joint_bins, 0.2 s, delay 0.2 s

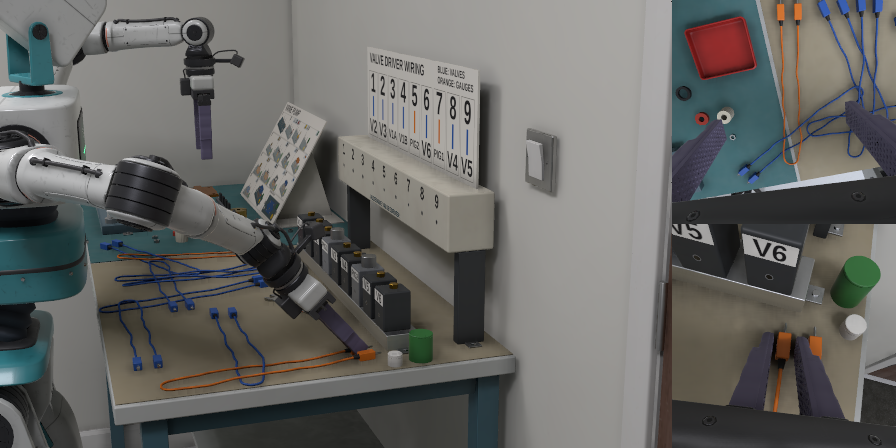R joints 94 56 -120 109 40 -41 70, 576 -248 17, 63 12 -76, 19 -98 0, 23. L joints -14 117 23 99 117 -93 18, 392 437 247, 0 0 -100, 0 -100 0, 128. Torso joints 370. Base. Camera 220 -1800 626, 20 95 -24, 98 -21 -2

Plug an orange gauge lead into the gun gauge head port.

128 128 128 128 128 128 128 0 128 128 128 128 128 128 128 255 128 128 128 128
